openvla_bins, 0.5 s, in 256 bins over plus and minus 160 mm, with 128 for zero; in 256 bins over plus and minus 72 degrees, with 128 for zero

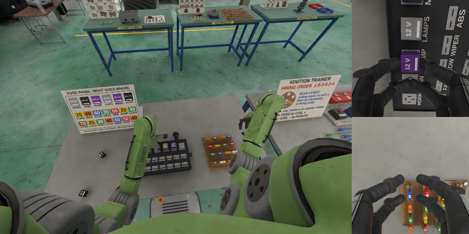R 413 78 767, 0 56 83, 12 82 -56, 18, tips 19 -17 146, 18 17 147, -18 17 146, -18 -17 147. L -130 178 759, 1 56 83, 12 82 -55, 21, tips 18 18 146, 18 -19 146, -18 -5 142, -18 5 141. Base. Head -7 56. Camera 800, 0 -56 -83

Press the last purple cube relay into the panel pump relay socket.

128 128 128 128 128 128 36 128 128 128 128 128 128 128 128 128 128 128 128 128 132 133 128 128 128 13 128 128 128 128 128 128 128 128 128 128 128 128 128 128 128 128 128
